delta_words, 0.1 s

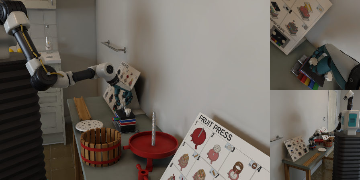R -61 472 1397, 0 100 0, 88 0 47, 26, tips 15 25 124, 24 66 125, 6 67 125, -10 43 56, -22 42 51. Base. Camera 596, 0 27 96, 100 -1 0

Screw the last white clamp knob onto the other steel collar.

R down 1 cw 6 close 15t501516495i499493498m500491497r500500500l500500500 B500500500
